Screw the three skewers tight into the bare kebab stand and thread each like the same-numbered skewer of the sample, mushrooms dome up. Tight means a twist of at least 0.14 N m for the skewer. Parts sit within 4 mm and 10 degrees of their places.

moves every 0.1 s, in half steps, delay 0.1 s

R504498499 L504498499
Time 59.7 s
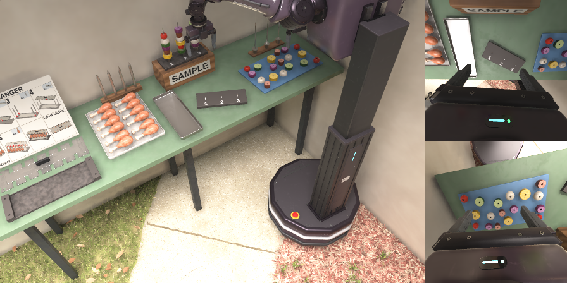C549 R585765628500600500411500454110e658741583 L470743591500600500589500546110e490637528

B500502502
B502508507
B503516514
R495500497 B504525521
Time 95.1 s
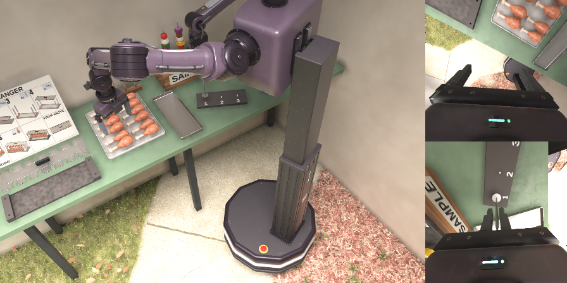C549 R469776583500600500539500408014e526676618 L394743482500600500559500581110e440637434

R502498499500392500500e483470492
R502498499500392500500
R502498501500392500500
R504498501500392500500e485472489
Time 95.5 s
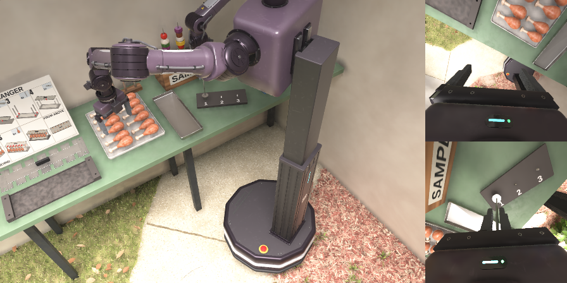C549 R469776583500600500594500467014e523670617 L394743482500600500559500581110e440637434

R504498499500392500500
R504500499500392500500e482466486
R504500499498392501500
R502498501498392501500
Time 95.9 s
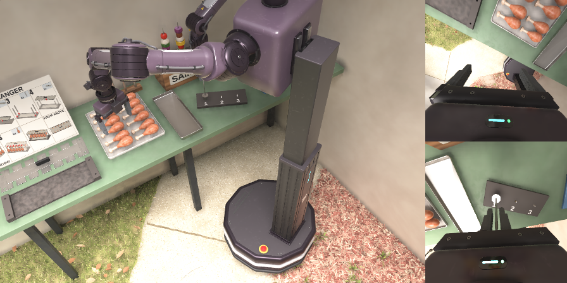C549 R469776583500600501588499548014e520663615 L394743482500600500559500581110e440637434

R502498501500392500500e492488492
R502498501500392500500e495502495
R504498499500394500500e495500495
R504498501500392500500e495500497
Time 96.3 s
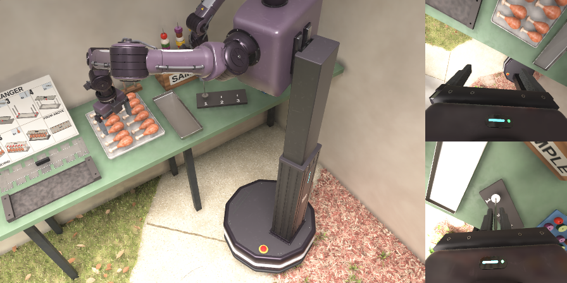C549 R469776583501600500523500597014e518659613 L394743482500600500559500581110e440637434

R504500501500392500500e500504500
R502500499498392501500e497500497
R502498499500392500500e495502495
R502496501500392500500e501506502
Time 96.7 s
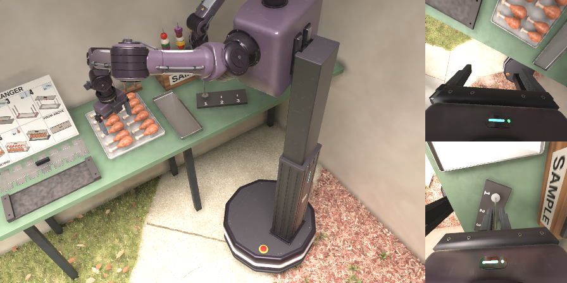C549 R469776583500600500444500583014e518659613 L394743482500600500559500580110e441637434

R504500501500392500500
R504500501500392500500e495500495
R502498499500392500500
R502500501500404500500
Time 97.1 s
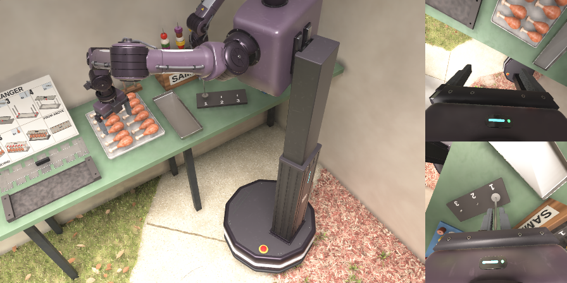C549 R469776583500600501401500514014e518658613 L394743482500600500559500581110e440637434

R502498501500442500500
R504498499
hold
R504498501500500500486
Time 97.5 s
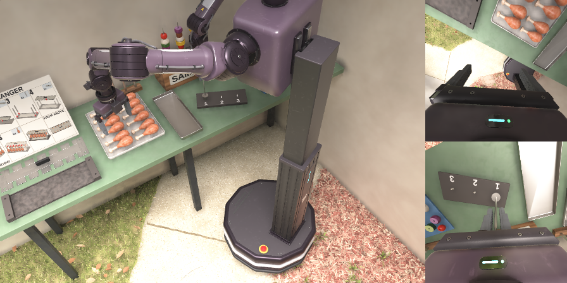C549 R469776583500600501405500468014e516655611 L394743482500600500559500581110e440637434

hold
hold
hold
hold
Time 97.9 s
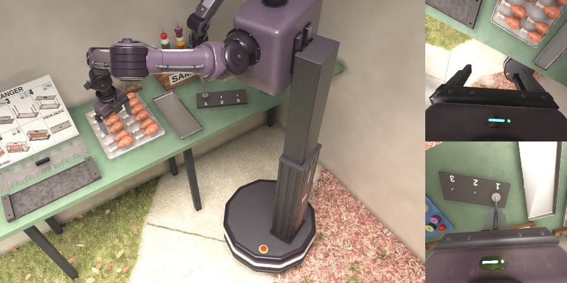C549 R469776583500600501405500468005e516655611 L394743482500600500559500581110e440637434

hold
R502500499500512500500
R502500499500552500500
R502500499500590500500
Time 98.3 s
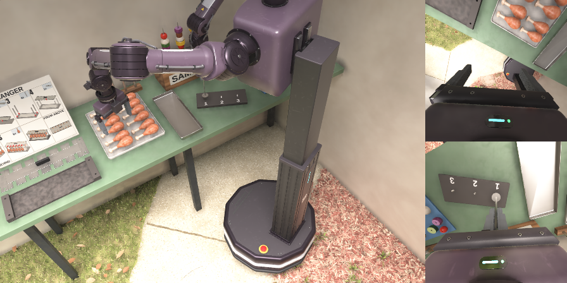C549 R469776583500600501403500477005e517656611 L394742482500600500559500581110e440637434

R502500499500606500500
R502500499500608500500
R500500500498610501500
R500500500499610502500
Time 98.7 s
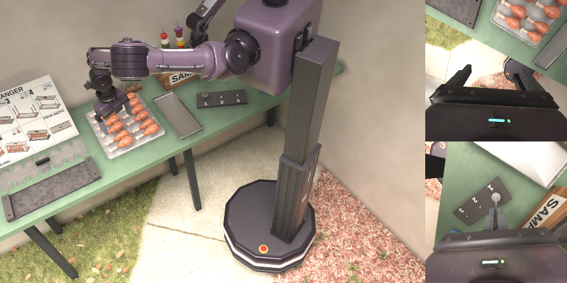C549 R469776583501600501415500553005e520662615 L394742482500600500559500580110e440637434

R500500500501610502500
R498500501501610502500
R499500502501610502500
R499500502501610502500
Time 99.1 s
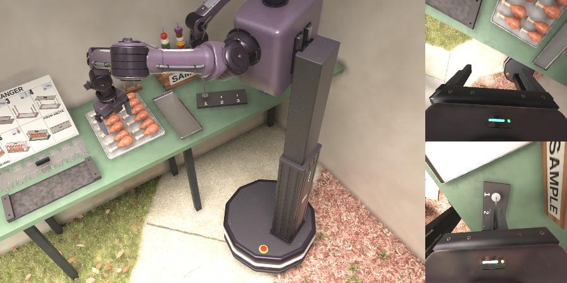C549 R470776582501600500483500599005e523670617 L394742482500600500559500581110e440637434

R499500502501608502500
R497500505501610502500e506524500
R497500505502610501500
R499500504502610501500
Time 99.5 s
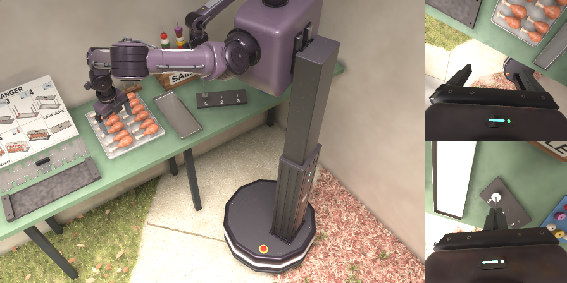C549 R469776582501600500561500579005e526676618 L394742482500600500559500581110e440636434

R500500506502610501500
R500500506502610501500e501516498
R500500506502610499500e495500497
R502500506502608499500e493500496
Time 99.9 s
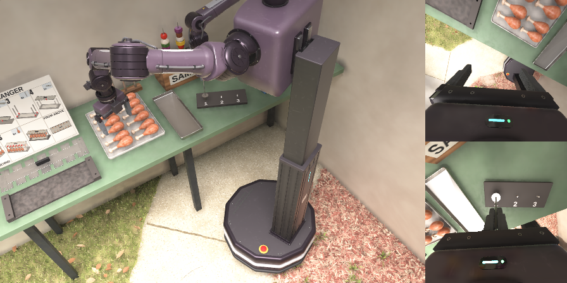C549 R469776582500600500600500508005e528681619 L394743482500600500559500581110e440637434

R502500508502610499500e495498497
R502500508502610499500e497504497
R503500505502610499500e495500497
R503500505502610499500
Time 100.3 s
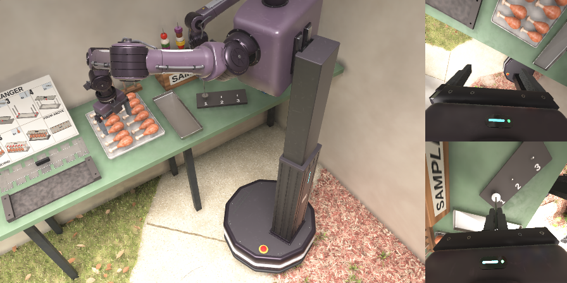C549 R469776582500600500573500431005e528681619 L394743482500600500559500581110e440636434

R503500505502610499500e495498497
R505500505500608500500e495498497
R505500505500608500500e493494498
R505500503500600500500
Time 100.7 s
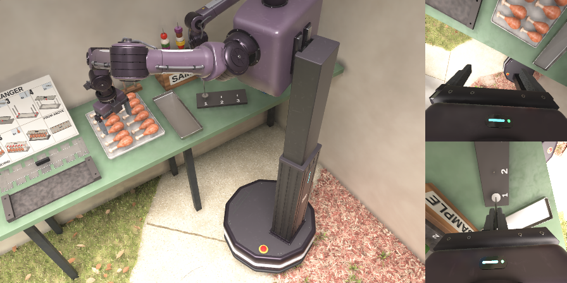C549 R469776582500600500498500400005e528681619 L394743482500600500559500581110e440637434

R505500503500560500500
hold
hold
R505500503500500500510
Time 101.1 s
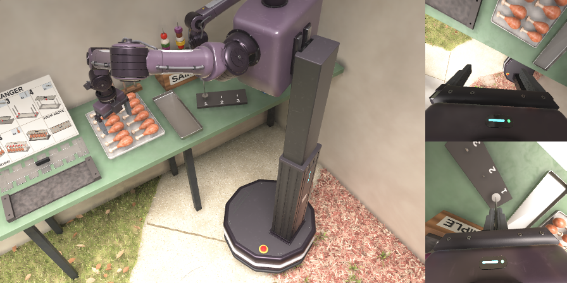C549 R469776583500600500462500407005e528682619 L394743482500600500559500581110e440637434

R505500503500500500509
hold
hold
hold
R502498499500470500500
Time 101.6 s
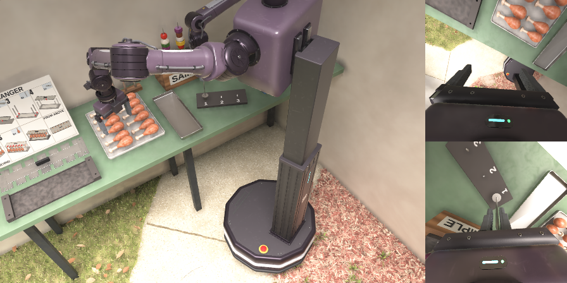C549 R469776583500600500462500407014e528682619 L394742482500600500559500581110e440637434

R501498498500426500500e486480495
R503498497500400500500
R504498499500392500500
R504500501500392500500e484474494
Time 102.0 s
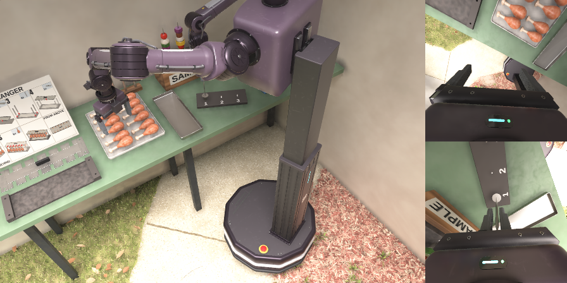C549 R469776583500600500509500400014e527679619 L394743482500600500559500580110e440637434

R502498501500392500500
R502498501500392500500
R504498501500392500500e483470492
R504498499500392500500
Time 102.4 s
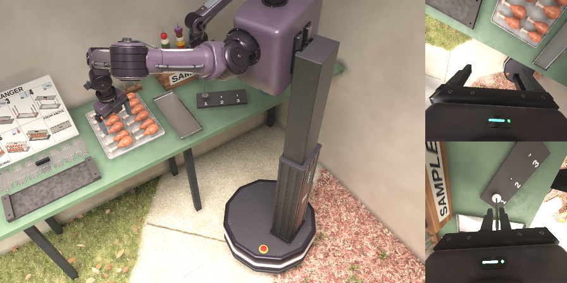C549 R469776583501600500580500440014e524673618 L394743482500600500559500581110e440636434

R502498499500394500500
R502498499498392501500e483470490
R504498501498392501500
R504498501500392500500
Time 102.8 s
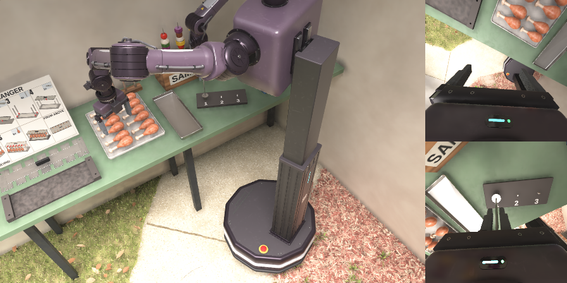C549 R469776583500600500598499518014e521666616 L394743482500600500559500581110e440637434

R502500501500392500500e481470482
R502500501500392500500e486478487
R504498499500392500500
R504498501500392500500e495498495
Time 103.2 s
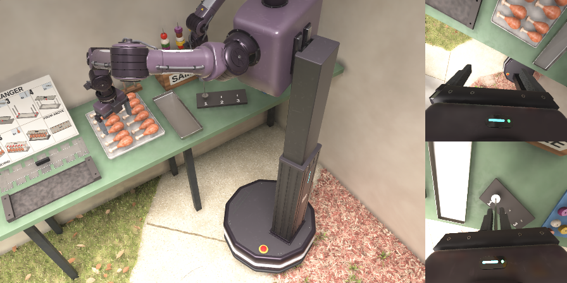C549 R469776583500600500552499585014e518660613 L394743482500600500559500580110e440637434

R504498501498392501500e500508500
R504500501498394501500e500502500
R502498499500392500500e498504499
R502498499500392500500e498506499
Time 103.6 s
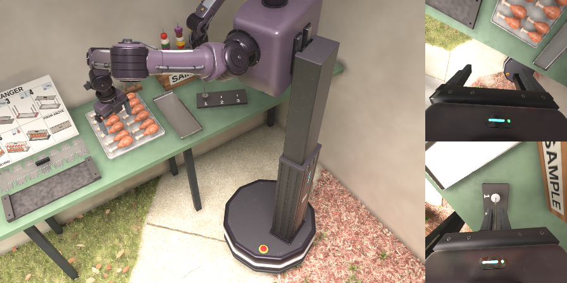C549 R469776583500600500473500596014e518659613 L394743482500600500559500581110e440637434

R502500499500392500500e498500499
R502498501500392500500e495500495
R504498501500392500500e498502499
R504500501500422500500e501510502
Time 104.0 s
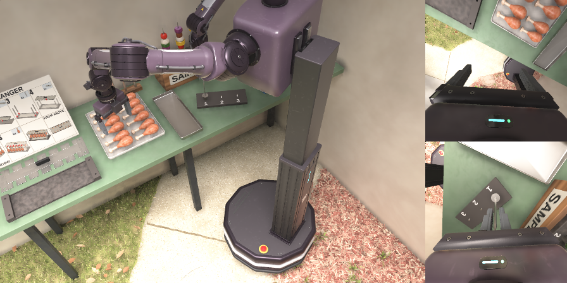C549 R469776583500600501410500544014e518659613 L394742482500600500559500580110e440637434

R504500499500466500500
hold
R502498501500500500486
hold
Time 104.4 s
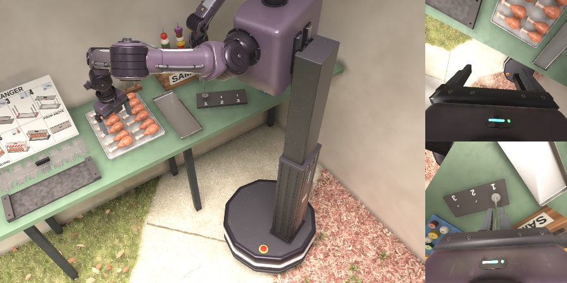C549 R469776583500600501400500510014e518660613 L394743482500600500559500581110e440636434

hold
hold
hold
hold
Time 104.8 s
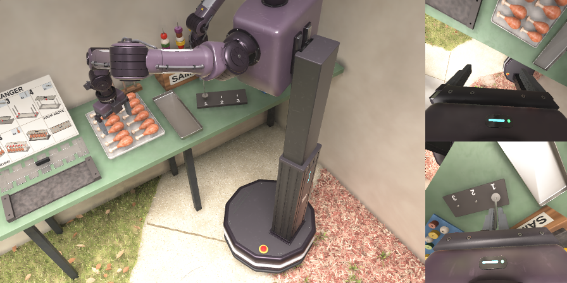C549 R469776583500600501400500510005e518659613 L394743482500600500559500581110e440636434

hold
R502498499500528500500
R502498499500574500500
R502498499498602501500
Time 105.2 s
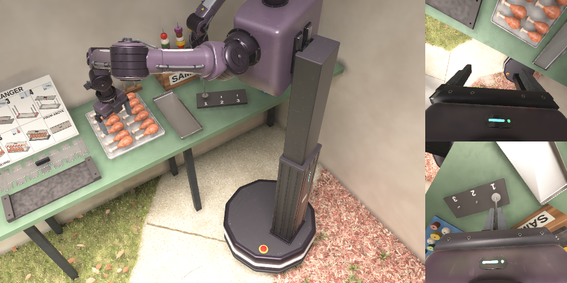C549 R469776583500600501402500518005e519660614 L394743482500600500559500581110e440636434

R500498500500608500500
R500498500501610502500
R500498500501610502500
R499498502501608502500
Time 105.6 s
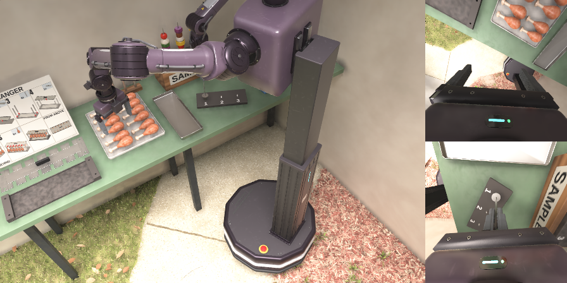C549 R469776583501600501445500583005e522667616 L394742482500600500559500580110e440636434

R499498502501610502500
R499498502501610502500
R499498502501610502500e507522502
R499498504502610501500
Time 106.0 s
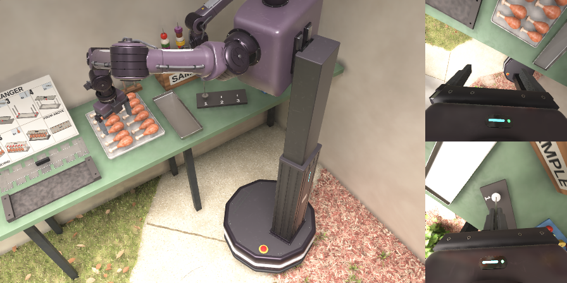C549 R469776582501600500524500597005e525675618 L394742482500600500559500581110e440636434

R499498504502608501500
R500498506502608501500
R500498506502610501500
R500498506502610501500e497506497
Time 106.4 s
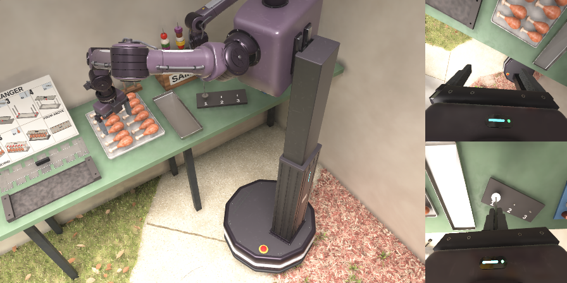C549 R469776582501600499588500548005e527680619 L394742482500600500559500581110e440637434

R502498506502610499500
R502498506502610499500e493496496
R502498506502610499500e493496496
R502498506502610499500e491492496
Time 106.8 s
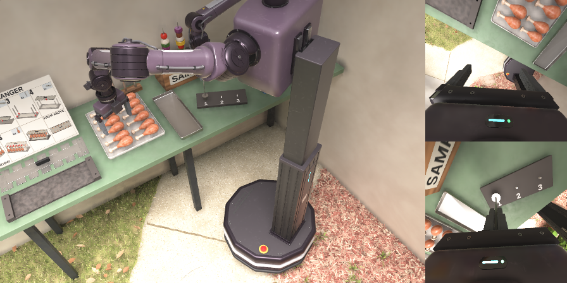C549 R469776582500600499594500466005e528681619 L394742482500600500559500581110e440637434

R503498505502608499500
R503498505502608499500e497506497
R503498503500610500500e495498497
R501498504500610500500e493498496
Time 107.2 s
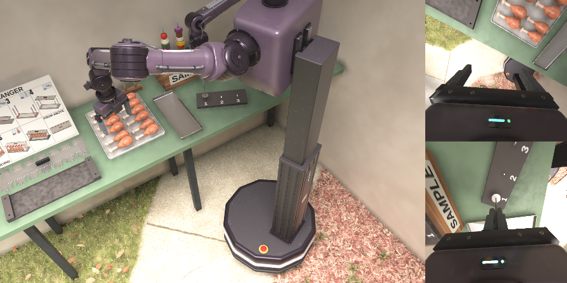C549 R469776582500600500539500408005e528682619 L394742482500600500559500581110e440637434

R501498504501608502500e495500497
R499498504501580502500
R501498504502536499500
R501498504500510500500
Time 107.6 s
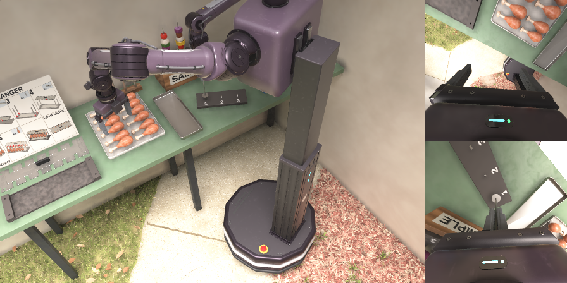C549 R469776582500600500466500406005e528682619 L394743482500600500559500581110e440637434

hold
R502498501
hold
hold
hold
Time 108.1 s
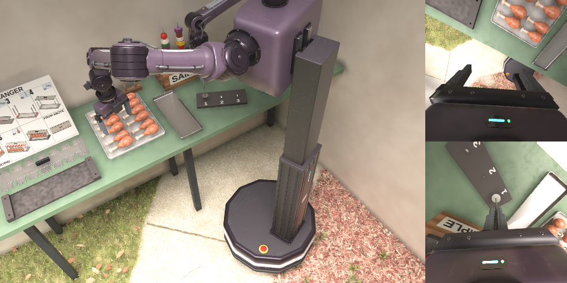C549 R469776582500600500462500407005e528682619 L394743482500600500559500581110e440637434

hold
R504498499
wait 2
L504496499
R502498501500500500521
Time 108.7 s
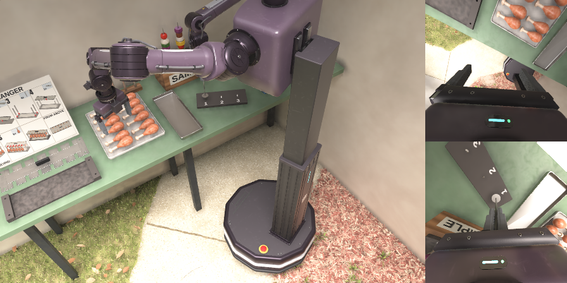C549 R469776582500600500462500407005e528682619 L394743482500600500559500581110e440637434

hold
R501500504
hold
hold
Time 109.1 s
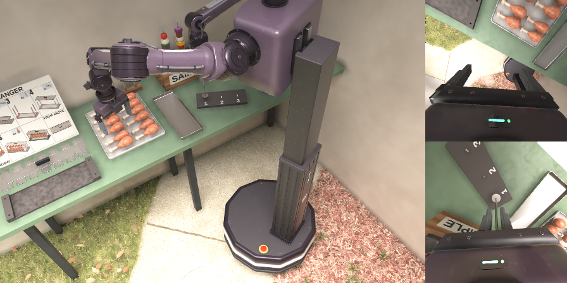C549 R469776583500600500462500407025e528682619 L394742482500600500559500581110e440637434

hold
R504494499500496500500
R504478499500484500500
R504454499501470502500e491454504
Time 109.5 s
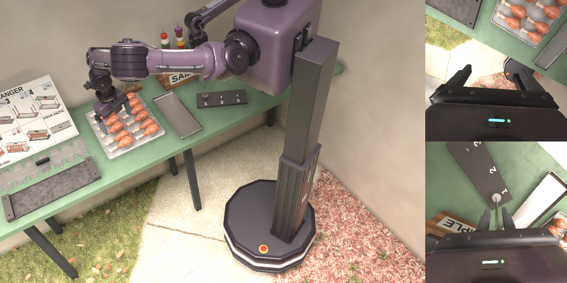C549 R469776583501600500463500407026e528682619 L394742482500600500559500581110e440637434

R504426501500450500500e489412507
R508410508500434500500e492390502
R522418523502428499500e515406511
R541438545500430500500e542436520
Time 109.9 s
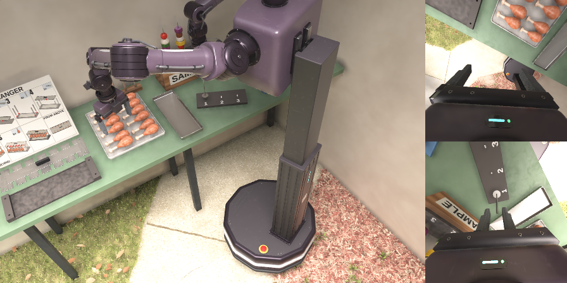C549 R469762583500600500499500400026e527665620 L394742482500600500559500581110e440637434

R565466574499438498500
R580488595499442498500
R587500604500444500500
R587504606500446500500
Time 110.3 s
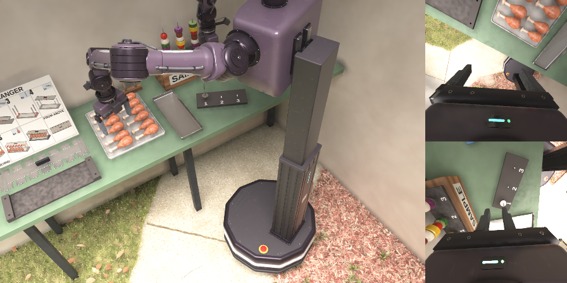C549 R481753598500600501547500412026e543655627 L394742482500600500559500580110e440637434

R587502604500446500500
R587502604502444499500
R587504604502444499500
R587502604500446500500
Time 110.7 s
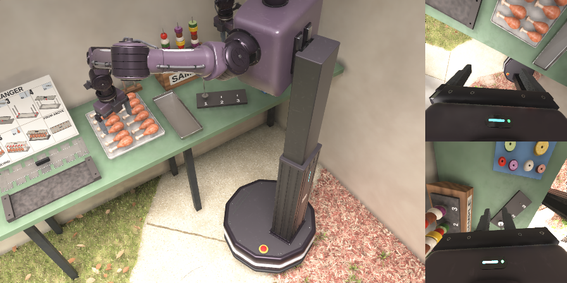C549 R500754622500600500579501439026e568655632 L394742482500600500559500581110e441637434

R587502606500446500500e570504490
R587504606502444499500
R587504606502444499500
R587502604501446498500
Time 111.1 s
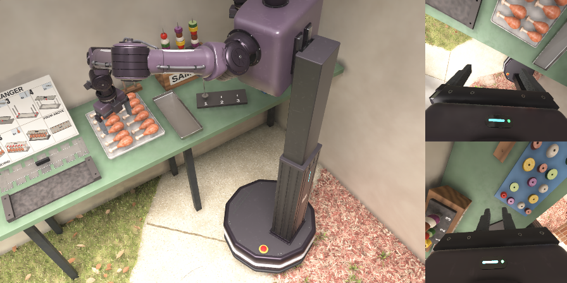C549 R519755646499600500597501476026e587657630 L394742482500600500559500581110e440637434

R587502604502446499500
R584502602502444499500e516520498
R583502598502446499500e500512500
R577504590502452499500
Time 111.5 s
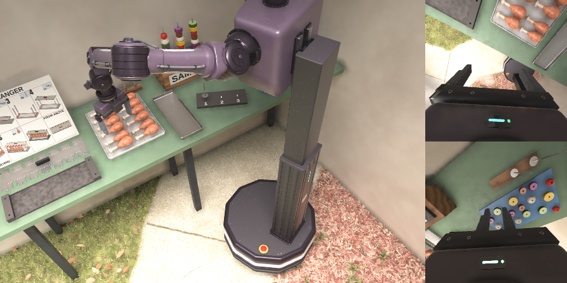C549 R538756669499600500598501518026e594661628 L394742482500600500559500581110e440637434

R558502572502462499500
R542504549501472498500
R524502529502482499500
R511500512502492499500
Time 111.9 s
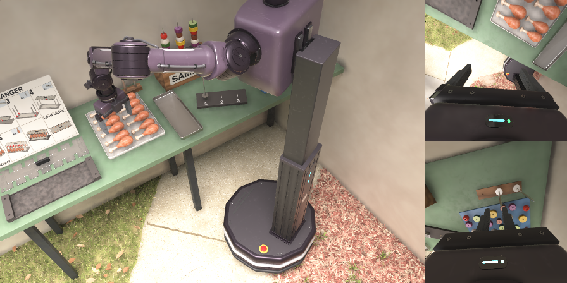C549 R552757686500600500589500546026e592661629 L394742482500600500559500581110e440637434

R505500503
R501498498500498500500
hold
hold
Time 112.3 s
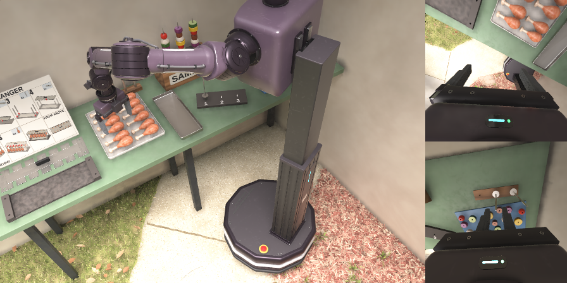C549 R553758688500600500587500549026e591661629 L394742482500600500559500581110e440637434

hold
hold
R498498494
R498498492
hold
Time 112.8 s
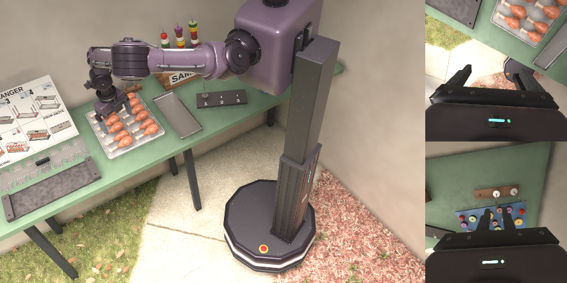C549 R553758688500600500587500549026e591661629 L394742482500600500559500581110e440637434

hold
hold
R503508495
R507520494e497514503
R507538494e491522504
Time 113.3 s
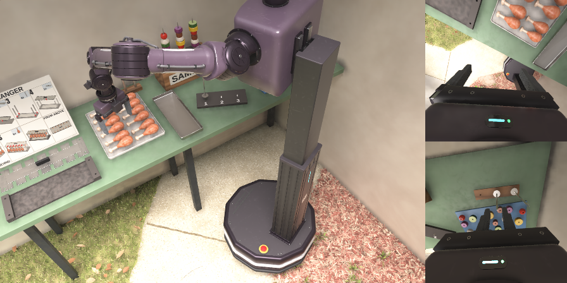C549 R553758687500600500587500549026e591662629 L394742482500600500559500581110e440637434

R507554494e485526506
R503562495e477522508
R501564498
R499550498
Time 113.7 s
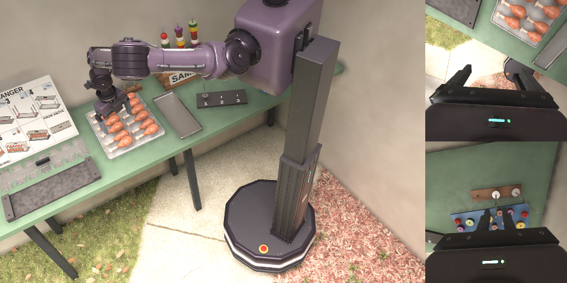C549 R554770687500600500587500549026e589667630 L394742482500600500559500581110e440637434

R501532498
R501514498
hold
hold
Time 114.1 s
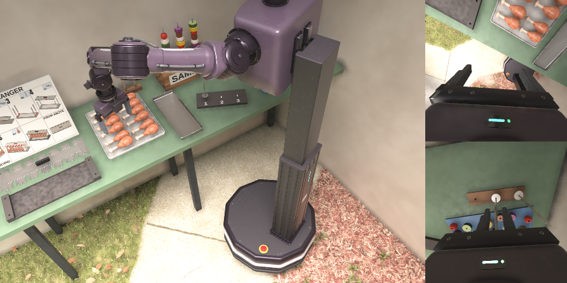C549 R554778687500600500587500549026e586670630 L394742482500600500559500581110e440637434

hold
R501498498500500500474
hold
hold
